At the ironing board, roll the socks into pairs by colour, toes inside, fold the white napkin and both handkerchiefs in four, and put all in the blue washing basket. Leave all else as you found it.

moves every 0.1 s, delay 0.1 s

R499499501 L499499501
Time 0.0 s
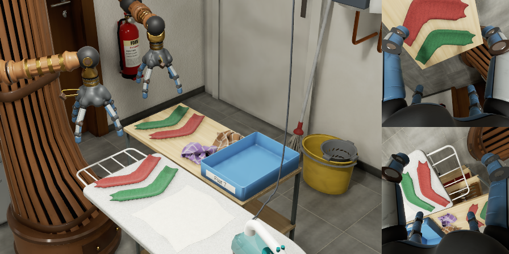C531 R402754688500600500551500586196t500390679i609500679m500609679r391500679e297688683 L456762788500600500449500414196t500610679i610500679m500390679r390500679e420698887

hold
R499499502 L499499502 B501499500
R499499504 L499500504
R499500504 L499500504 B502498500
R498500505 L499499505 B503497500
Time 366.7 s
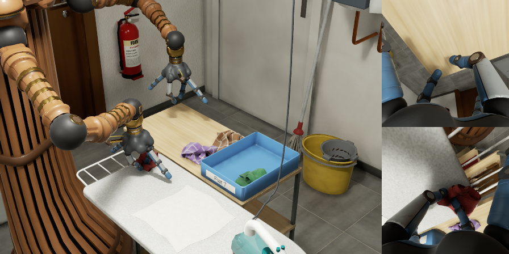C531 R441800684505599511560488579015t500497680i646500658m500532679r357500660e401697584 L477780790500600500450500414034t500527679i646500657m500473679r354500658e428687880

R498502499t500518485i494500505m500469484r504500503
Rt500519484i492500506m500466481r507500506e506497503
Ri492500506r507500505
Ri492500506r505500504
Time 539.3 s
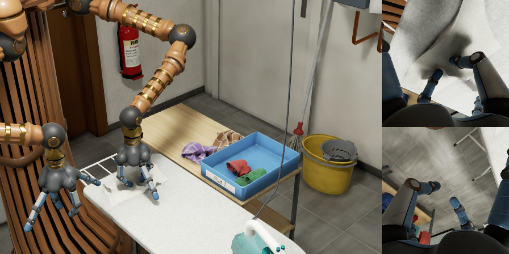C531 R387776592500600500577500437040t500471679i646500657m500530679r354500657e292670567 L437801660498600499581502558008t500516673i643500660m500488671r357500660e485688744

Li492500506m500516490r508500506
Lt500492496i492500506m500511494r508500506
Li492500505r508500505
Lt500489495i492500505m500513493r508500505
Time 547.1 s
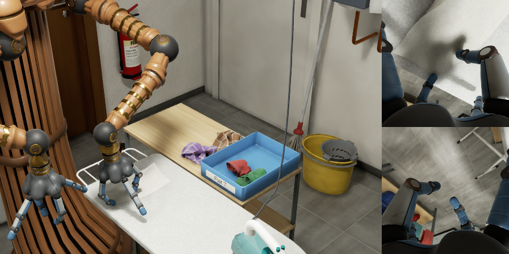C531 R377776583500600500578500437040t500471679i646500657m500530679r354500657e284658571 L428799637512599508580486558072t500546679i646500658m499455678r354500658e468687714

hold
L499500502t500498500m502497502
L498496502500501500500t500495500m501503501
L498491503t500495500m501504500
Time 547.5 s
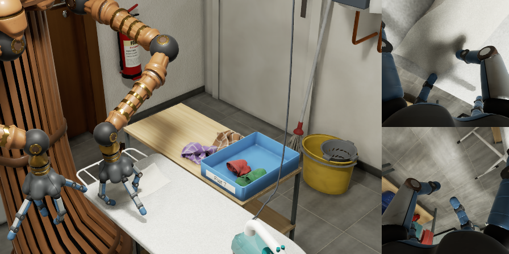C531 R377776583500600500578500437040t500471679i646500658m500530679r354500657e284658571 L428798637511599508580486558071t500544679i646500658m500454680r354500658e468687714

L499488507499500501500t500495500m500507499
L500486514498499503500t500496498i499500501m500508497r501500500
L502488526497499504500t500499500i500500499m500501500r500500499e520493525
L505491538497499505500t500497499i499500500m500505499r500500499e525494536
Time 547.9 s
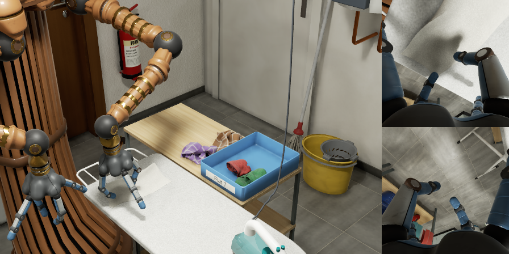C531 R377776583500600500578500437040t500471679i646500657m500530679r354500657e284658571 L428793643508600505580490559057t500539678i646500658m500462678r355500658e474684721

L506495543497499505500t500492497i497500503m500512496r505500504e524499542
L505499542497499504500t500501501i503500497m500499501r499500500e520501541
L503504538498499504500t500503502i504500497m500496502r499500500e515502535
L502506532499499503500i504500496m500493503r497500498
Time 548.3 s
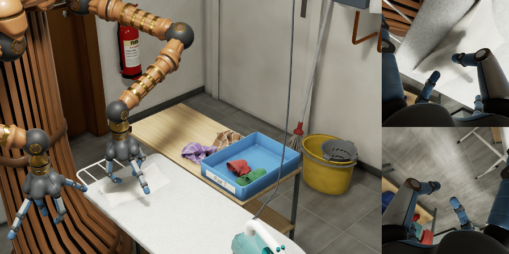C531 R377775583500600500578500437040t500471679i646500657m500530679r354500657e284658571 L430793660502600500580499560054t500538678i644500659m500464678r355500658e484683740

L502506523500499502500
L500505515500499501500
L500502508
L500501504
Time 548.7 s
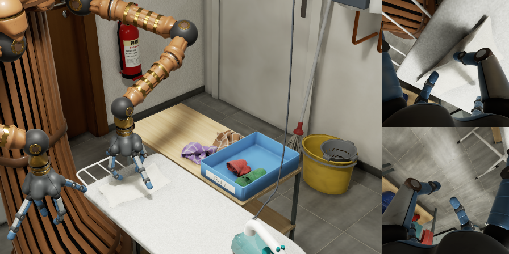C531 R377776583500600500577500437040t500471679i646500657m500530679r354500657e284658571 L431795667500600499579500561058t500539679i646500657m500462679r354500657e486685747

hold
hold
L500499500
L502499498
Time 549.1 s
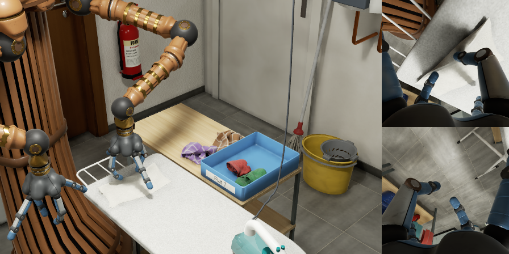C531 R377776583500600500578500437040t500471679i646500657m500530679r354500657e284658571 L431795667500600500579500561058t500539679i646500657m500462679r354500657e486685746

L505499496
L506500494500501500500
L505501494
L504502495500501499500
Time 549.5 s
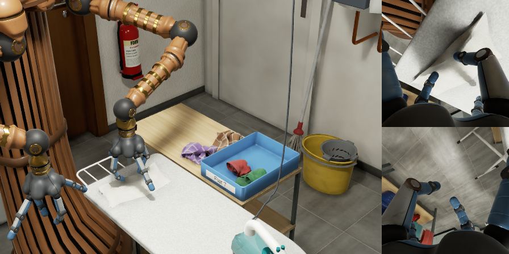C531 R377776583500600500578500437040t500471679i646500657m500530679r354500657e284658571 L433795665500600500580500560058t500539679i646500657m500462679r354500657e486685745

L502505497
L500508500
L499510503500500499500
L497509505
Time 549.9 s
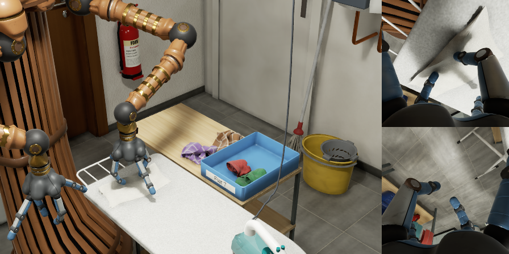C531 R377776583500600500578500437040t500471679i646500657m500530679r354500657e284658571 L434799664501600501580499560058t500539679i646500657m500462679r354500657e485687744

L495506507
L493502508500500500500e500500500
L492502509e500499499
L492502509
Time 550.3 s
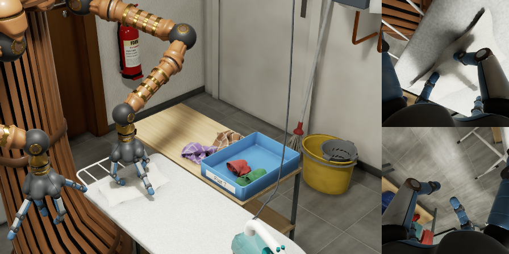C531 R377776583500600500578500437040t500471679i646500657m500530679r354500657e284658571 L432800666501600500580499560056t500539679i646500657m498463678r354500657e485687744

L494502508m503498501
L496502506
Lm504497501
hold
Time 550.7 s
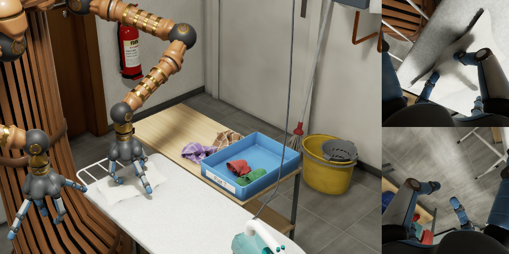C531 R377776583500600500578500437040t500471679i646500657m500530679r354500657e284658571 L430800668501600500580499560056t500538679i646500657m499463678r354500657e485687745

hold
Lm504496502
Lt500498500m503499501
L499502502t500495500m501503501
L500502501
Lt500495500m501504501
Lt500495500m501500500
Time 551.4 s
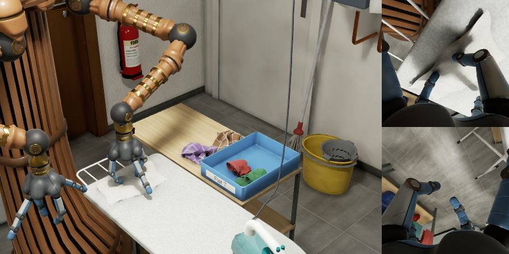C531 R377776583500600500578500437040t500471679i646500657m500530679r354500657e284658571 L430800667501600500580499560050t500534679i646500657m499464679r354500657e485687745

Lt500495500
R500499501 Lt500495500
Lt500497498i500500501m500506498
Lt500488494i495500505m500520492r503500503
